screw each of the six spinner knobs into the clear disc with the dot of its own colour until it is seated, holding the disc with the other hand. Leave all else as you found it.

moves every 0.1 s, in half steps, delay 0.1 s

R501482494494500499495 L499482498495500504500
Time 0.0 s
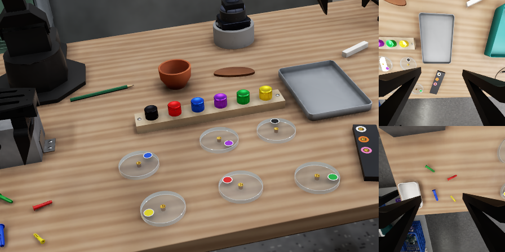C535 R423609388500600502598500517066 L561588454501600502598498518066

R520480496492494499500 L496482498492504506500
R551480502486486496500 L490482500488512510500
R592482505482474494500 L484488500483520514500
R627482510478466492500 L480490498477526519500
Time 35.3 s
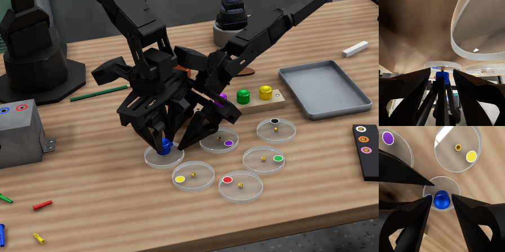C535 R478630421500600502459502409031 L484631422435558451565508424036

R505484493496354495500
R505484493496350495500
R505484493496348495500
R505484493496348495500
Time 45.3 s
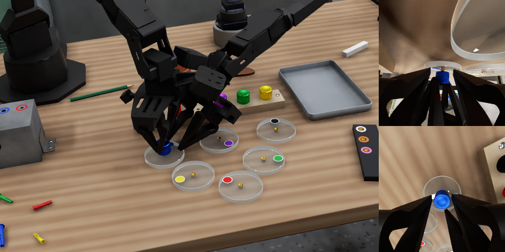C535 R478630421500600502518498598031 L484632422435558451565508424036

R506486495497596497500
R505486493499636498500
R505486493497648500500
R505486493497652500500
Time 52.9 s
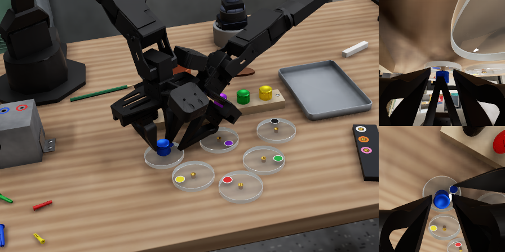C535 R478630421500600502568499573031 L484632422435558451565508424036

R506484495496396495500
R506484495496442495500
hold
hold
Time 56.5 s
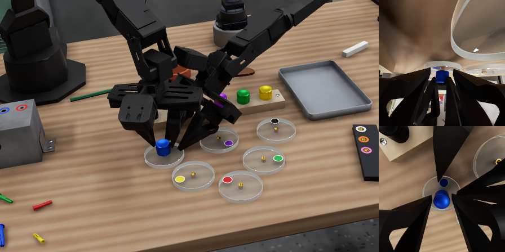C535 R478631421500600502600500494032 L484632422435558451565508424036

R506486495496348495500
R506486495496348495500
R506486495496348495500
R506486495496356495500
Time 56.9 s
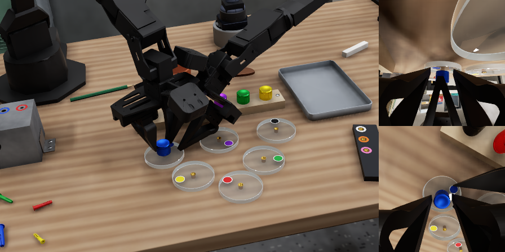C535 R478631421500600502568499573032 L484632422435558451565508424036

R506486495496396495500
R506486495496442495500
hold
hold
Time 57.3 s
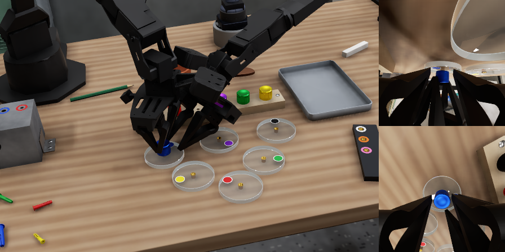C535 R478631421500600502518498598031 L484632422435558451565508424036

R505486496497548497468
R505486496499598498500
R505488496499636498500
R505488496499648498500
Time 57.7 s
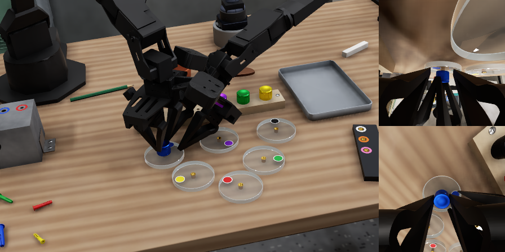C535 R478631421500600502548499588024 L484632422435558451565508424036

R505488496499652498500
R505486496499654498500
R505486496499654498500
R505486496499654498500
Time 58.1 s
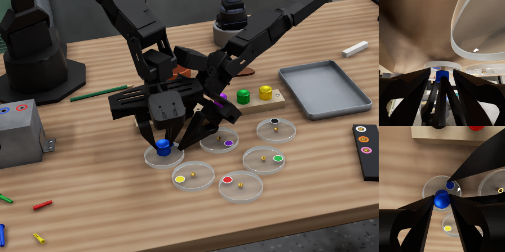C535 R478631420500600502600500509023 L484631422435558451565508424036

R505486496499652498500
R505486496499652498500
R505486496499654498500
R505488496499654498500
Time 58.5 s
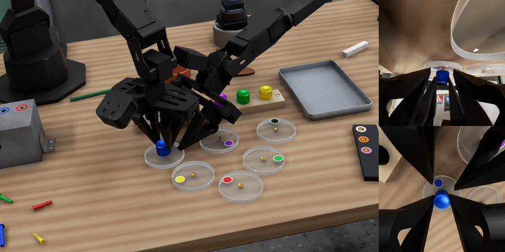C535 R478631421500600502571501429023 L484631422435558451565508424036

R505488496499654498500
R505488496499652498500
R505488496497652500500
R505488496497644500500
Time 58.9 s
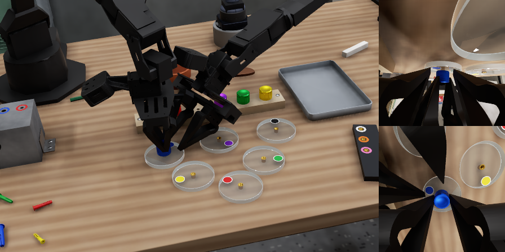C535 R478631421500600502502502400023 L484631422435558451565508424036

R505488496499604498500
R505488496497558497500
R505488496497522497500
hold
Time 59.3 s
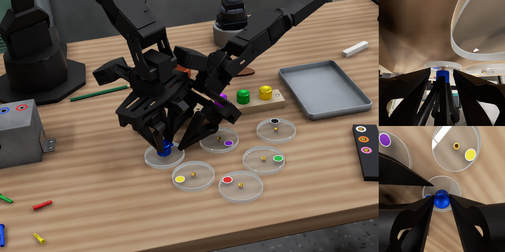C535 R478631421500600502449502414023 L484631422435558451565508424036

R505486496497494497510
R506486495497452497508
R506486495496404495500
R506486495496368495500
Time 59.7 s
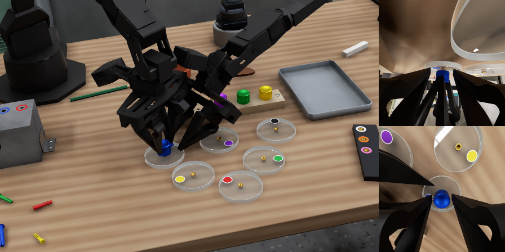C535 R478631421500600502459502409031 L484632422435558451565508424036

R506486495496352495500
R506486495496348495500
R506486495496348495500
R506486495496348495500
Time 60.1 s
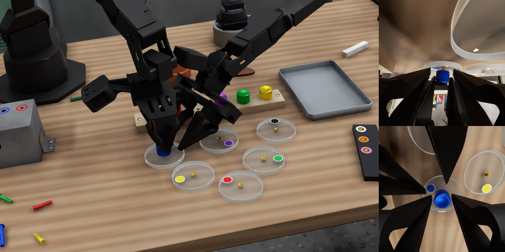C535 R478631421500600502540502409031 L484632422435558451565508424036

R506486495496348495500
R506486495496346495500
R506486495496346495500
R506486495496346495500
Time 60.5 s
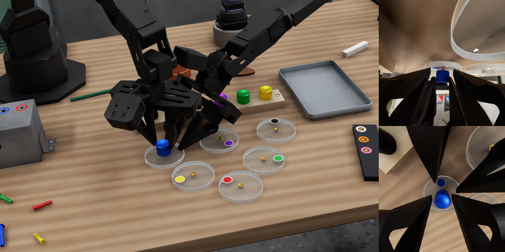C535 R478631421500600502596501472031 L484632422435558451565508424036

R506486495496348495500
R506486495496348495500
R506486495496348495500
R506486495498346494500
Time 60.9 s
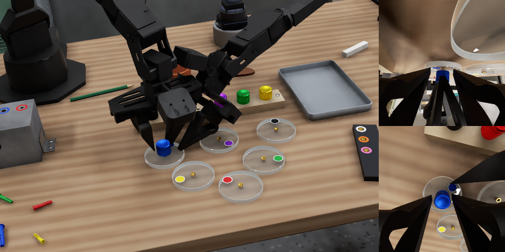C535 R478631421500600502583499556031 L484632422435558451565508424036

R506486495498354494500
R506486495496396495500
R506486495496444495500
hold
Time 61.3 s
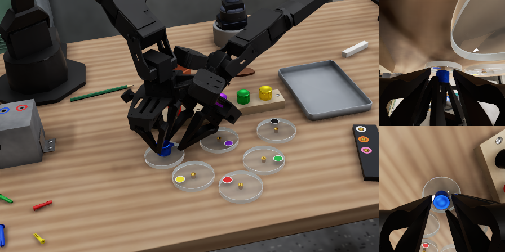C535 R478631421500600502520498598031 L484632422435558451565508424036

hold
R506486495497546497468
R506486495499596498500
R506486495497636500500
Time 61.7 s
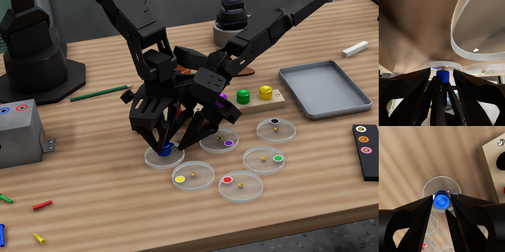C535 R478631421500600502538498592024 L484632422435558451565508424036

R506486495497650500500
R506486495497652500500
R506486495497652500500
R506486495497652500500
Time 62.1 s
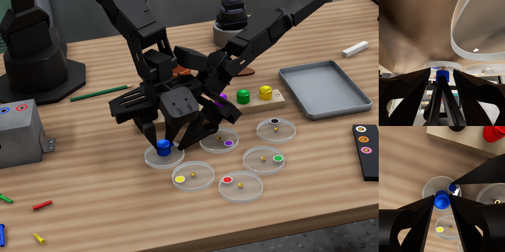C535 R478631421500600502595500531023 L484631422435558451565508424036

R505486493497652500500
R505488493497652500500
R505488493497652500500
R505488493497652500500
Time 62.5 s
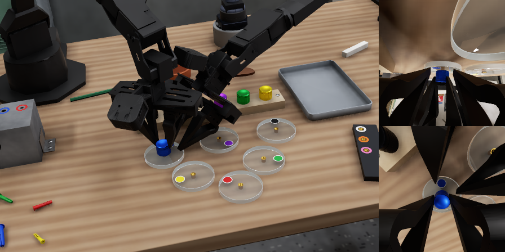C535 R478631421500600502590501456023 L484631422435558451565508424036

R503488495497652500500
R503488495497652500500
R503488495497652500500
R503488495499652498500
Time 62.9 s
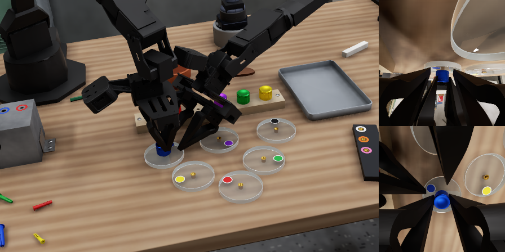C535 R478631421500600502523502403023 L484631422435558451565508424036

R503488495499644498500
R503488495499604498500
R503488495499558498500
hold
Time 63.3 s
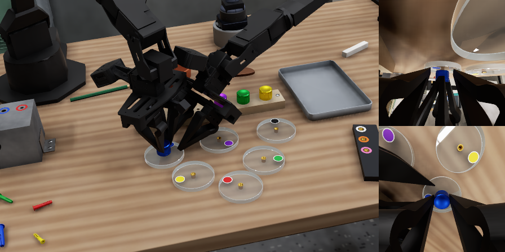C535 R478631421500600502452502412023 L484631422435558451565508424036

R503488495497508497500
hold
hold
R505486493497454497510
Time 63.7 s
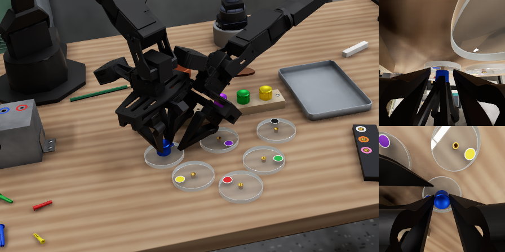C535 R478631421500600502448502415023 L484631422435558451565508424036

R505486493496404495508
R505486493496364495500
R505486493496352495500
R505486493496350495500
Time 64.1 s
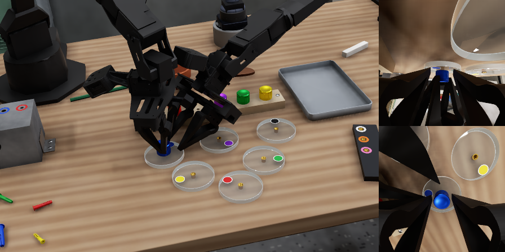C535 R478631421500600502509502400031 L484632422435558451565508424036

R505486493496348495500
R505486493496348495500
R505484493496346495500
R505484493496346495500
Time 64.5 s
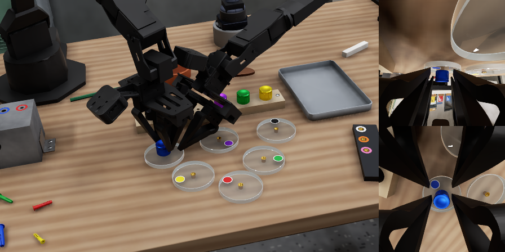C535 R478631421500600502575502434031 L484632422435558451565508424036

R506484495496346495500
R506484495496348495500
R508484494498348494500
R506484495498348494500
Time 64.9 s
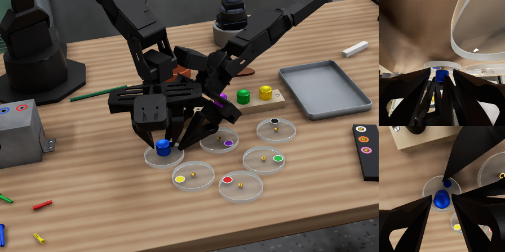C535 R478631421499600502596500527031 L484632422435558451565508424036

R508484494498348494500
R506484492495348494500
R506484492495356494500
R508484491495396494500
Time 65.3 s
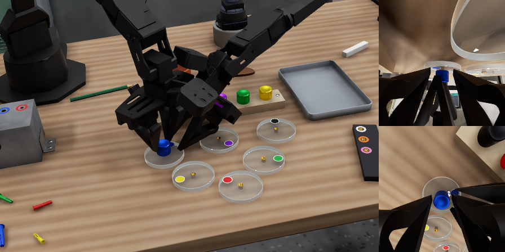C535 R478631421499600502551498586031 L484632422435558451565508424036

R506484492
hold
hold
R505486493497546497468
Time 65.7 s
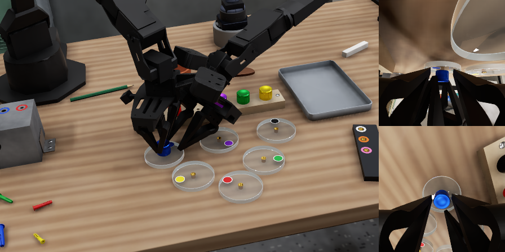C535 R478631421500600502519498598031 L484632422435558451565508424036

R505486493497596497500
R505486493497636500500
R505486493497650500500
R505486493497652500500
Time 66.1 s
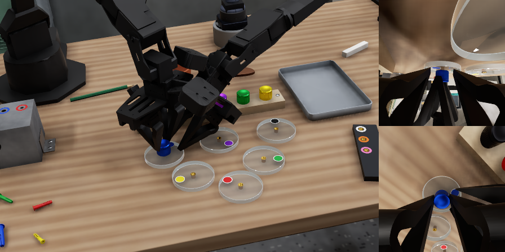C535 R478631421500600502573499568023 L484632422435558451565508424036

R505486493497652500500
R505486493497652500500
R505486493497652500500
R505486493497652500500
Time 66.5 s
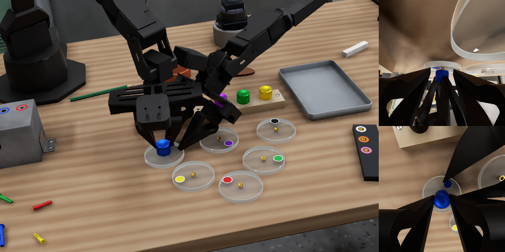C535 R478631421500600502600500498024 L484631422435558451565508424036

R505486493497652500500
R505486493497652500500
R505486493497652500500
R505488493497652500500
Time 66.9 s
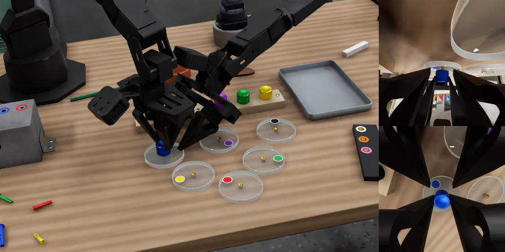C535 R478631421500600502554502416024 L484631422435558451565508424036

R505488493497652500500
R505488493497654500500
R505488493497646500500
R505488493497604497500
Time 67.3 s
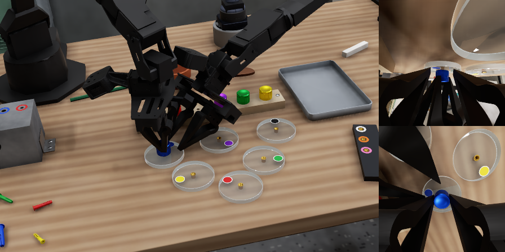C535 R478631421499600502480502402024 L484631422435558451565508424036

R505488493497556497500
hold
R505488493497508497500
hold
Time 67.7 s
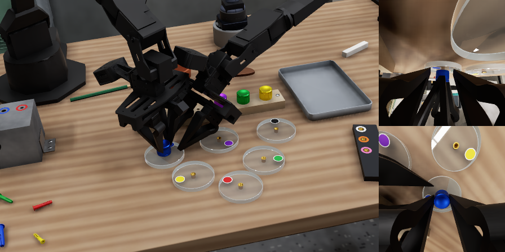C535 R478631421500600502448502414023 L484631422435558451565508424036

hold
R505486493497454497510
R505486493496404495508
R505484493496364495500
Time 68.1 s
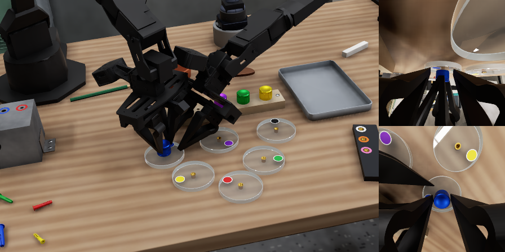C535 R478631421500600502458502409032 L484631422435558451565508424036

R505484493496352495500
R505484493496348495500
R505484493496348495500
R506484495495346494500
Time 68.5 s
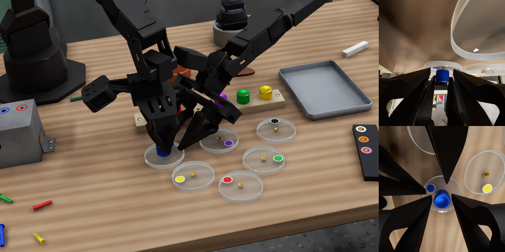C535 R478631421499600502540502408031 L484632422435558451565508424036

R508484494495348494500
R508484494496348493500
R506484495496348495500
R506484495496348495500
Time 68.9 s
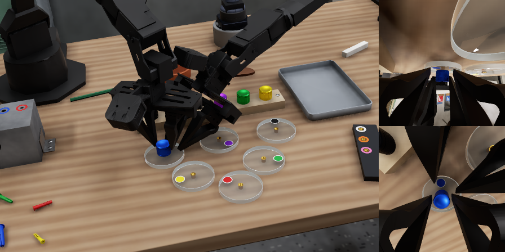C535 R478631421500600502596501473031 L484632422435558451565508424036

R505484493496348495500
R506484495496346495500
R506484495496346495500
R506484495496348495500
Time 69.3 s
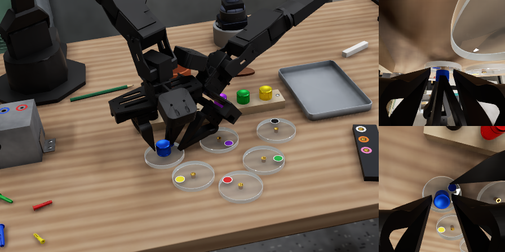C535 R478631421500600502582499557031 L484632422435558451565508424036

R505484493496356495500
R506484495496396495500
R508484494496442495500
hold
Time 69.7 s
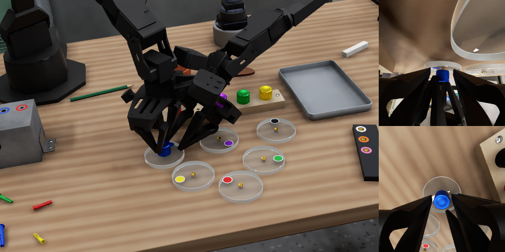C535 R478631421500600502520498598031 L484632422435558451565508424036

hold
R506484495497540497469 L501506502502500499500
R506486495497584497500 L504516502503500497500
R506488495497618500500 L505524503
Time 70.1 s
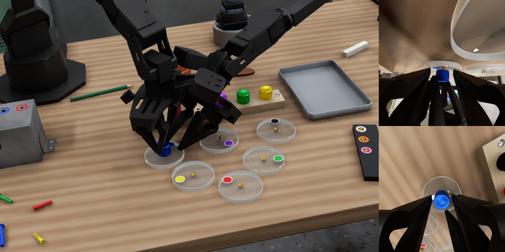C535 R478631421500600502536498593025 L484632422435558451565508424036

R505488496497630500500 L505528503503500495500
R503490495497632500500 L508530504
R502492496498632501500
R502492496498632501500
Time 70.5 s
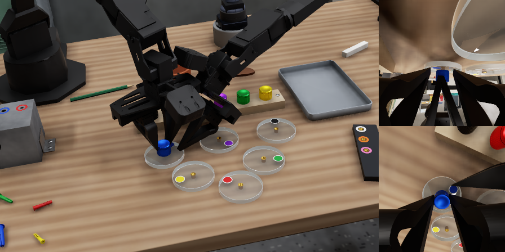C535 R478631421500600502590499544023 L484632422435557451565508424036

R502492496498632501500
R502492496498632501500
R502492496498632501500
R502492496498624501500
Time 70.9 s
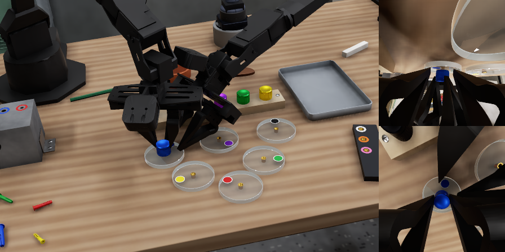C535 R478631421500600502595501470023 L484632422435557451565508424036

R502494496498614501500
R502494496498596501500
R502494496497580500500
R502494496499552498500
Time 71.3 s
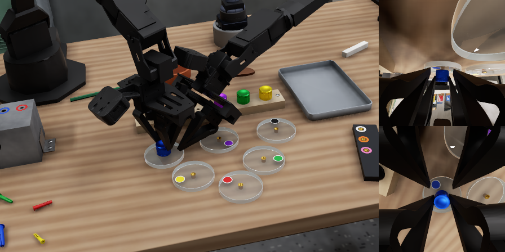C535 R478631421500600502566502425023 L484632422435557451565508424036

R502494496499528498500
hold
hold
R502494496499530498500
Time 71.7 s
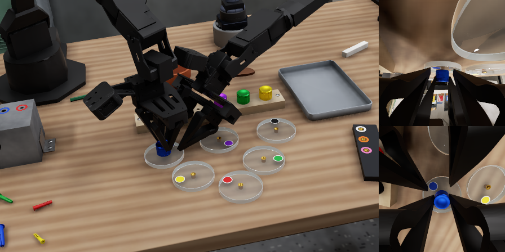C535 R478631421500600502553502415023 L484632422435557451565508424036

R502494496497556500500
R502494496497570500500
R502494496497566500500
R500494497499544498500
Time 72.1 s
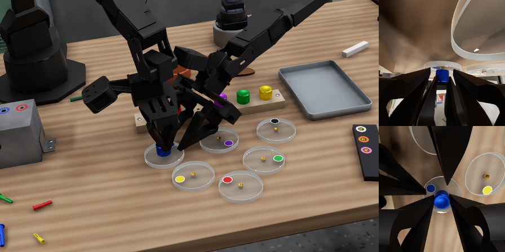C535 R478631421500600502528502404023 L484632422435557451565508424036

R500494497499524498500
hold
hold
R500494497499534498500
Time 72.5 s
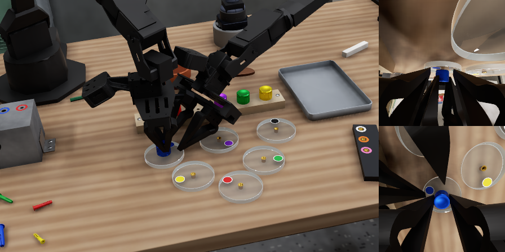C535 R478631421500600502515502401023 L484632422435557451565508424036

R500494497500564500500
R500494497498580501500
R500494497498574501500
R502494496499552498500
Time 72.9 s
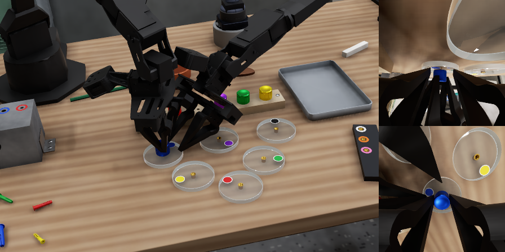C535 R478631421499600503479502402024 L484632421435557450565508424036

hold
hold
R505488493497502497512 L495490504500500500500
R506482492496498495500 L492454494495500507500
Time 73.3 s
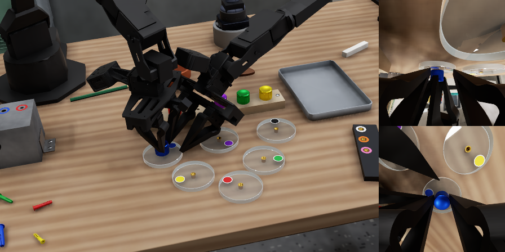C535 R478631421499600503469502405025 L485632420435557450565508425036

L491446492494500508500
R506480492
hold
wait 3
R507462496494498492504 L501420492
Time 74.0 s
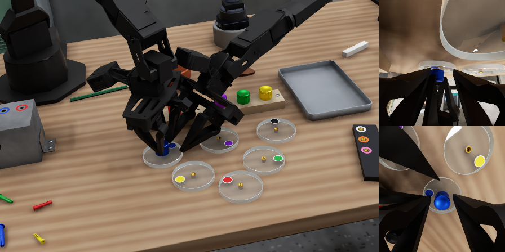C535 R478631421499600503469502405036 L485631420435558450565509425036

R511446501491496489500 L514398489494498508500
R522434508490490485500 L547382488495494507500
R534432516491484479500 L580374481497490503500
R560438529494472474500 L615386473500486500500
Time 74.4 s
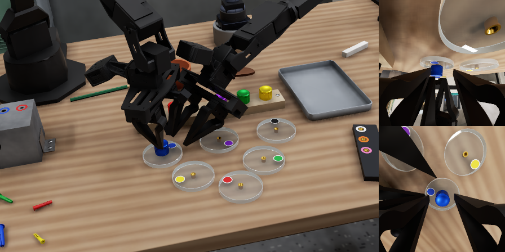C535 R479626422503600500473501404040 L489626421436559450566508425036

R585444541497460468500 L640404468503482497500
R606456560501446466500 L650420468503480497500
R625464573502438462500 L652426471500480497500
R634464581501434458500 L650428475500480500500
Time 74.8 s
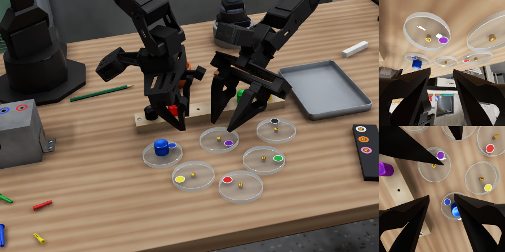C535 R489623429515599504494505400040 L508621418444564448572508431036

R637464585502434455500 L649430476500478500500
R638464586500436453500 L650432475498478501500
R637464585499438452500 L650436475497476503500
R626470578497446456500 L637446478497478503500
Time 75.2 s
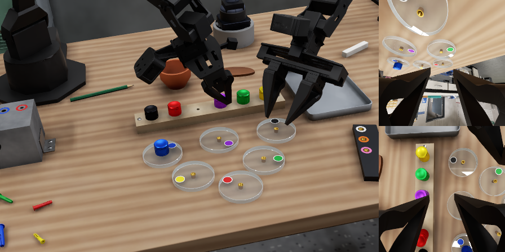C535 R509620442532593515532504405040 L531618415452568445580508440036

R614478570498454460500 L620456479497480503500
R594484555497464468500 L594464485497484503500
R574488540498474476500 L571468489497488503500
R552486522499484483500 L545466492495492504500
